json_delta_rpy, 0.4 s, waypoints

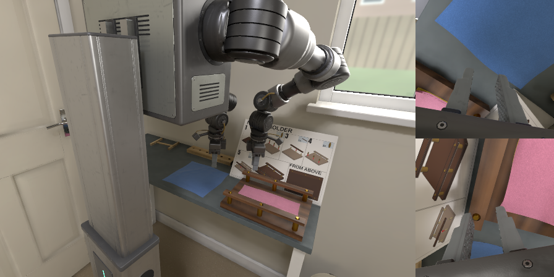R 458 -123 124, 6 4 -100, -82 -56 -7, 30. L 357 23 124, 6 4 -100, 83 56 7, 30. Base. Camera -332 -473 576, 73 57 -37, 63 -78 3

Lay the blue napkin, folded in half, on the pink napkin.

{"right": {"position": {"x": -0.4, "y": -0.7, "z": 0.2}, "rotation": {"roll": 0.0, "pitch": -0.1, "yaw": 0.0}}, "left": {"position": {"x": -0.4, "y": -0.6, "z": 0.2}}, "base": {"forward": 0.0, "left": 0.0, "turn_left": 7.3}}
